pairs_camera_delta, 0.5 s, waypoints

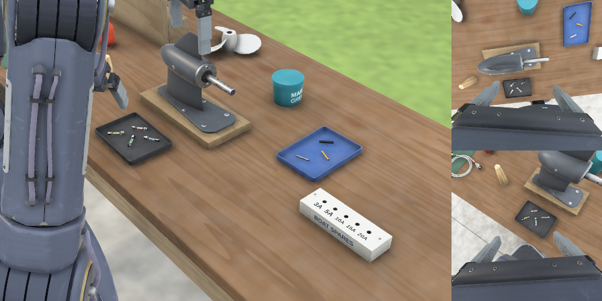R -238 -93 1118, 13 39 91, 97 12 -19, 110. L -64 -211 1145, 1 80 60, 46 53 -71, 110. Camera 744, -2 -80 -60

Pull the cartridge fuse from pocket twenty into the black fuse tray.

R: position x=-4 y=-2 z=-8 rotation rx=-0.2 ry=+0.0 rz=+0.1 | L: position x=+0 y=+0 z=+0 rotation rx=+0.1 ry=+0.0 rz=+0.0
